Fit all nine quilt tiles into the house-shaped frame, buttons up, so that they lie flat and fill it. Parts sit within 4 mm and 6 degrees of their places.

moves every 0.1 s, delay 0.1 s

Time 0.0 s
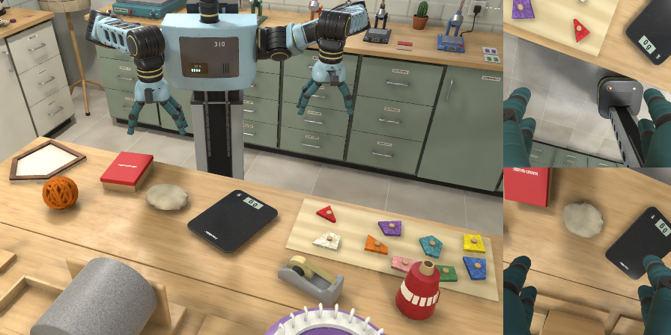C536 R439641491500600500600500500112t519434631i519566631m481566631r481434631e395599553 L548638511500600500400500500112t519566631i519434631m481434631r481566631e575599581

R499500502 L499499501
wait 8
R497499502 Lt500499500i500501500m500501500r500499500
R491499507 L499498502t500488500i500512500m500512500r500488500
R483499513 L499496502
R472499522 L498495502t500489500i500511500m500511500r500489500
R462499529 L498494502t500489500i500511500m500511500r500489500
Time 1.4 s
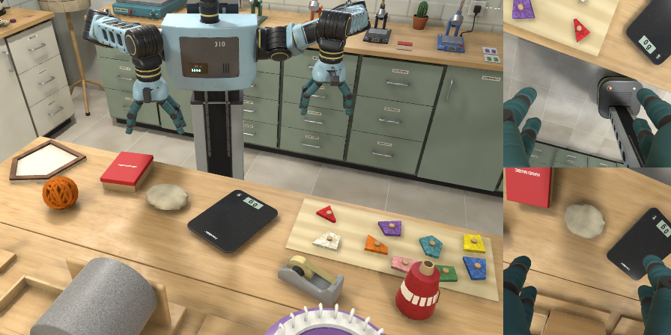C536 R436641493500600500600500500112t519434631i519566631m481566631r481434631e389598555 L549637511500600500400500500095t519555631i519444631m481444631r481556631e575599581

R457500533 L498494501t500489497i500511499m500511499r500489499
R454499535 L499495501t500489493i500511495m500511495r500489495
R454499535 L499495501t500486485i500511488m500511488r500489488
R456499534 L499495501t500485483i500517482m500517482r500483482
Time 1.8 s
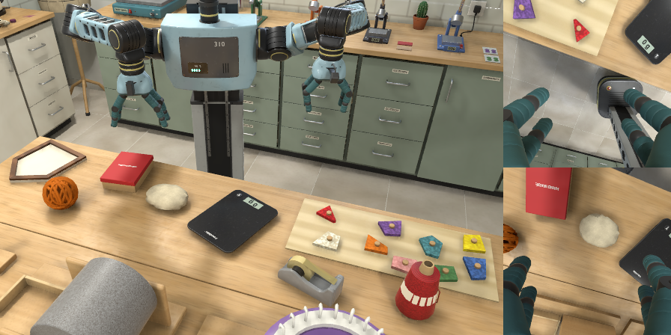C536 R422641503500600499600500500112t519434631i519566631m481566631r481434631e371597563 L548636511500600500400500500069t519541627i519457629m481457629r481543629e574599581

R462500530 L499495501t500488487i500514485m500514485r500486485
R470500524 L499495501t500491491i500511488m500511488r500489488
R481500515 Lt500491496i500509493m500509493r500491493
Lt500497498i500508496m500508496r500492496
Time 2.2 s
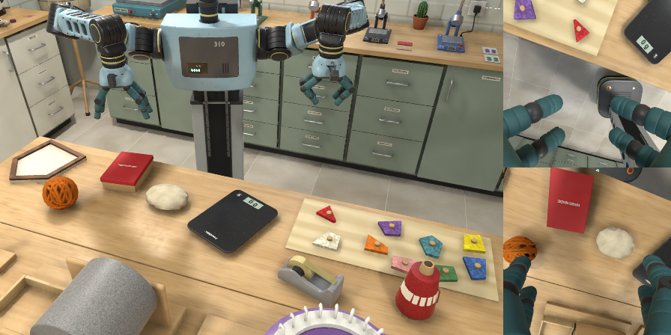C536 R410641512500600499600500500112t519434631i519566631m481566631r481434631e360599571 L548634511500600500400500500037t519526610i519473612m481473612r481527612e574598580

Lt500495499i500502498m500502498r500498498
Li500504499m500504499r500496499
Lt500498499i500503498m500503498r500497498
L500499502t500499500i500503500m500503500r500497500
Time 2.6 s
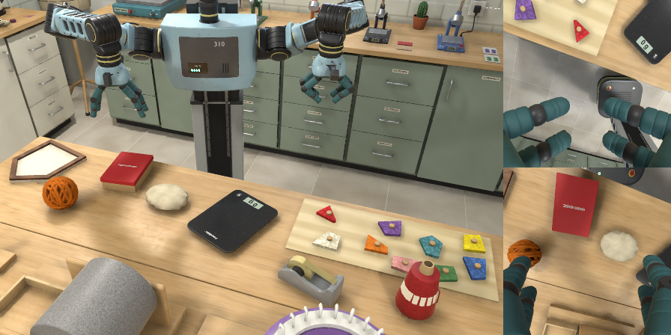C536 R408641513500600500600500500112t519434631i519566631m481566631r481434631e360599571 L548634511500600500400500500026t519520609i519478609m481478609r481522609e574598580

Lt500498500i500502499m500502499r500498499
L500499502t500500501i500500501m500500501r500500501
R499499502 L500499503
Lt500501500
hold
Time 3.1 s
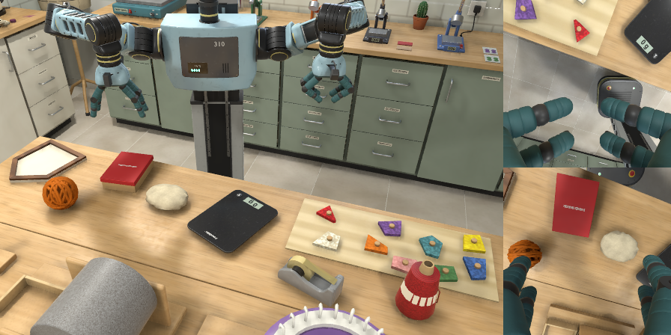C536 R408641513500600500600500500112t519434631i519566631m481566631r481434631e360599571 L548634511500600500400500500024t519520609i519480609m481480609r481520609e574598581

Li500501500m500501500r500499500
hold
hold
B500500498
B500501492
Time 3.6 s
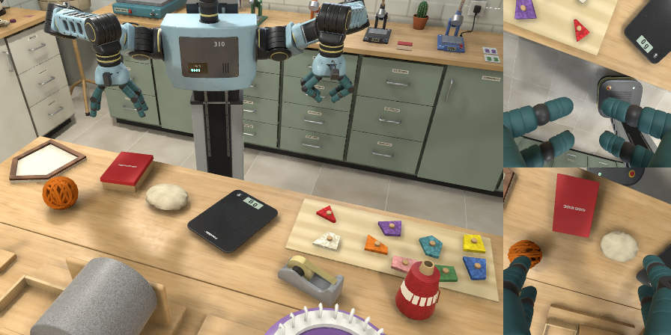C536 R408641513500600500600500499112t519434631i519566631m481566631r481434631e360599572 L548634511500600500400500500023t519520609i519481609m481481609r481519609e574598581

B500503483
B500505473
B500507464
B500508456
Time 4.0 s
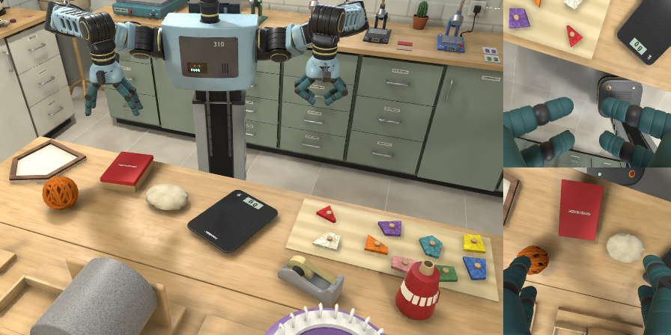C536 R401641518500600500600500492112t519434631i519566631m481566631r481434631e358599579 L541634505500600500400500508023t519520609i519481609m481481609r481519609e572598573

B500509449
B500510441
L499499502 B500512435
B500513429
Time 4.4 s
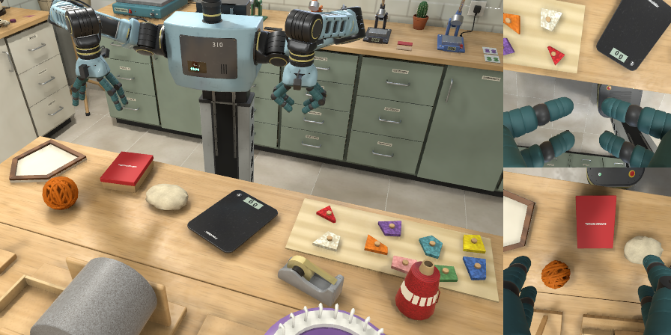C536 R388641530500600500597500475112t519434631i519566631m481566631r481434631e355599598 L523634494500600500403500524023t519520609i519481609m481481609r481519609e565598555

B500513425
B500514421
B500514418
B501515416
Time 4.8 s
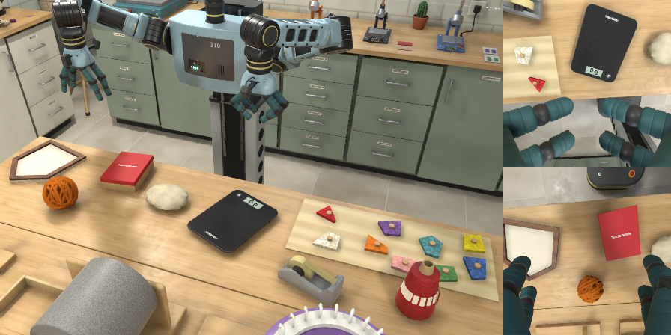C536 R372641549500600500589500454112t519434631i519566631m481566631r481434631e356599623 L496634484500600500411500546023t519520609i519481609m481481609r481519609e551598534

B501515416
B500515416
B500514418
B501514421
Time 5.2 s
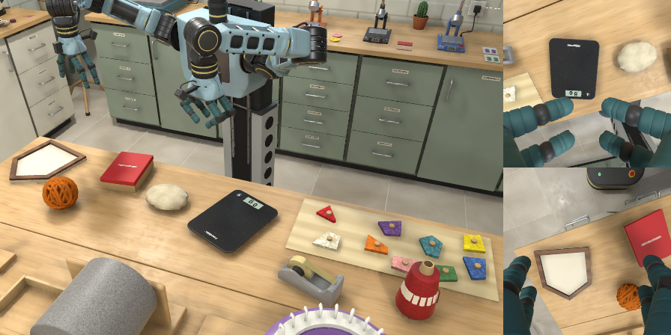C536 R361641574500600500575500433112t519434631i519566631m481566631r481434631e364599649 L465634479500600500425500566023t519520609i519481609m481481609r481519609e530598515

R501499502 B501513424
B500513429
B500512434
B500511441
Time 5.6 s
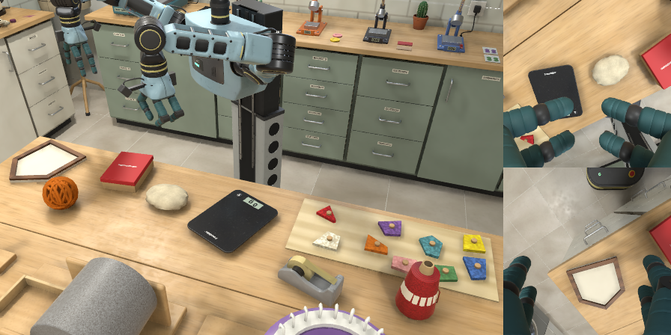C536 R357641596500600500559500419112t519434631i519566631m481566631r481434631e375599670 L438634482500600500441500581023t519520609i519481609m481481609r481519609e510598503

B500509448
B500507456
B500506463
B500505472
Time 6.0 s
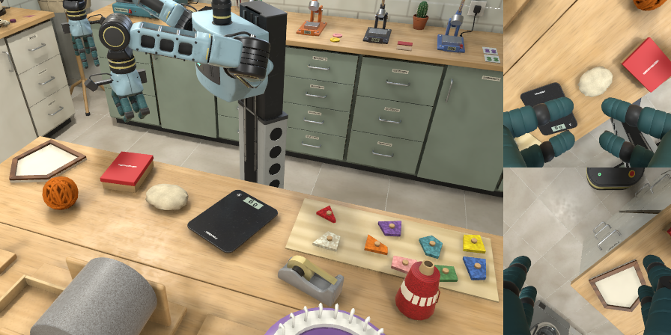C536 R357641611500600500547500412112t519434631i519566631m481566631r481434631e385599681 L422634487500600500452500588023t519520609i519481609m481481609r481519609e495598498

B500503482
B500502491
hold
hold
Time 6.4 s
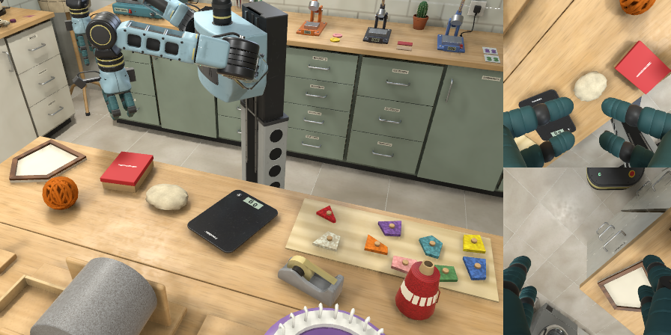C536 R357641615500600500544500410112t519434631i519566631m481566631r481434631e388599684 L417634489500600500456500590023t519520609i519481609m481481609r481519609e491598496

hold
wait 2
L502502497501500501500
L506508488504500502500
L511516475507500504500e510522489
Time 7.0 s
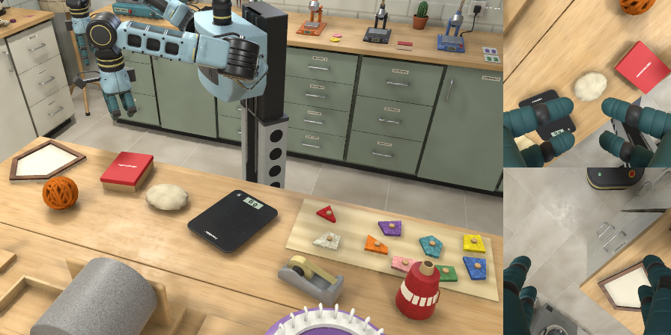C536 R357641615500600500544500410112t519434631i519566631m481566631r481434631e387599684 L418634488500600501456499590023t519520609i519481609m481481609r481519609e492599496

L520527459510499506500e517533485
L533539445513497508500e526543483
L551551431514494509500e538550486
L573563423513491509500e548555491
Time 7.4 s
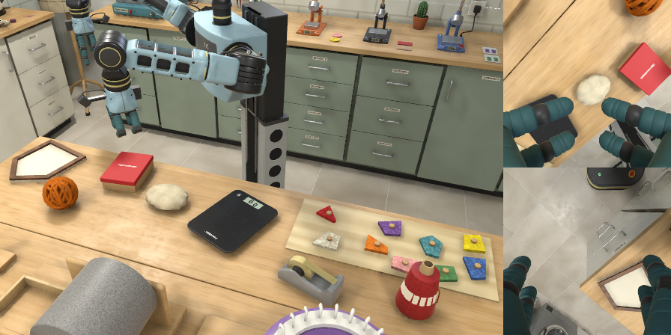C536 R357641615500600500544500410112t519434631i519566631m481566631r481434631e387599684 L424644474493599513455485588023t519520609i519481609m481481609r481519609e500612491

L600572419510487508500e560555500
L630577423507483506500
L661575434503480502500
L686566452499478498500e578530534
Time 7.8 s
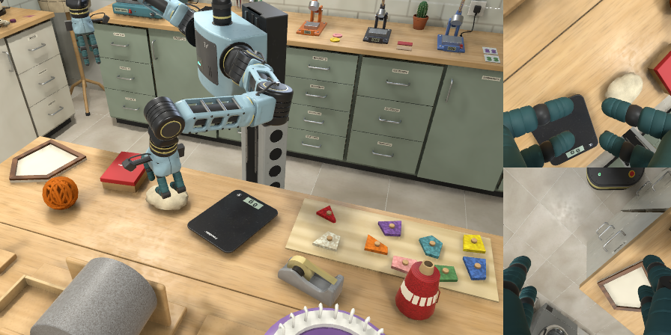C536 R357641614500600500544500410112t519434631i519566631m481566631r481434631e387599684 L458668448480595524445469577023t519520609i519481609m481481609r481519609e522630493

L703551475496478493500e576516545
L710528499494478488500e570499551
L704504520492480484500
L686484536492482482500
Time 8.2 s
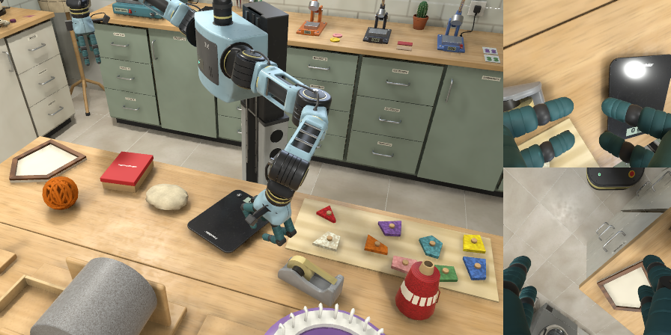C536 R358641614500600500544500410112t519434631i519566631m481566631r481434631e387599684 L524684439481597516425475561023t519520609i519481609m481481609r481519609e546633509

L658472545493486482500
L626467546495489484500
L591469539496492487500
L556477526498495491500
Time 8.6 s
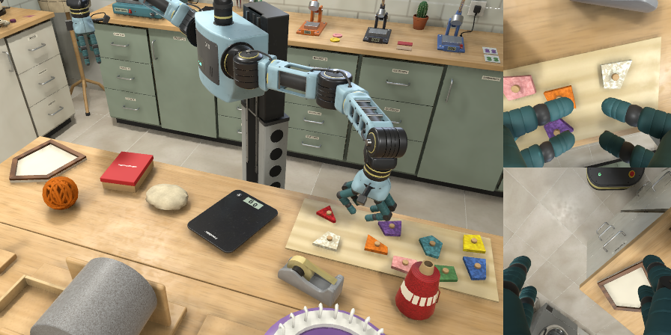C536 R357641615500600500544500410112t519434631i519566631m481566631r481434631e387599684 L575676452496600506413494549023t519520609i519481609m481481609r481519609e557625523

L527488514
L509495505500499497500
hold
hold
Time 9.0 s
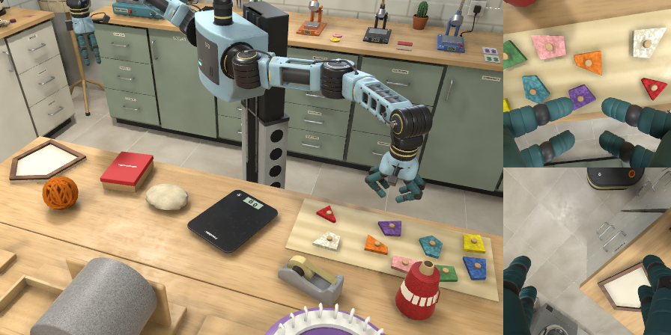C536 R357641614500600500544500410112t519434631i519566631m481566631r481434631e387599684 L586672457502600505411499546023t519520609i519481609m481481609r481519609e558623525

hold
hold
hold
hold
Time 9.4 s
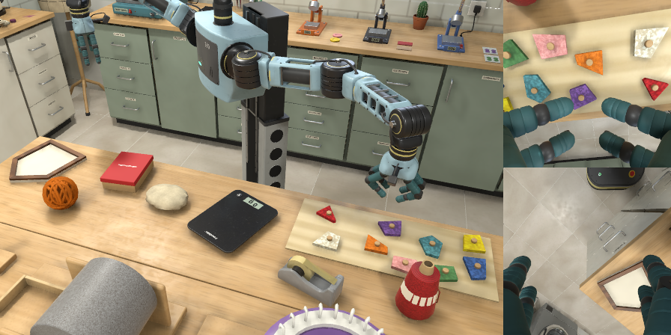C536 R357641614500600500544500410112t519434631i519566631m481566631r481434631e387599684 L586672457503600505411500546023t519520609i519481609m481481609r481519609e558623526

L499500501
hold
hold
L499499502
hold
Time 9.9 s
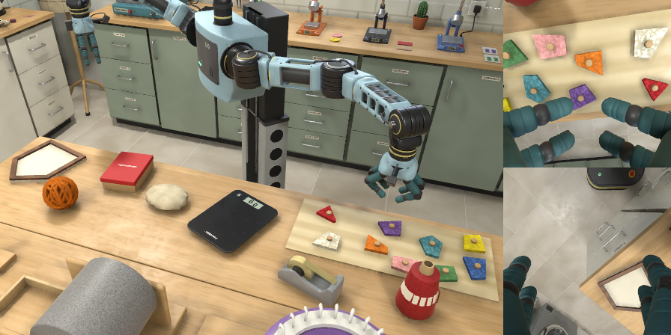C536 R357641614500600500544500410112t519434631i519566631m481566631r481434631e387599684 L585672457503600505411500546023t519520609i519481609m481481609r481519609e558623526

hold
hold
R500502501 L500502501
R500509502e500509500 L500508501e500511500
R500518502e500518500 L500517501e500520500
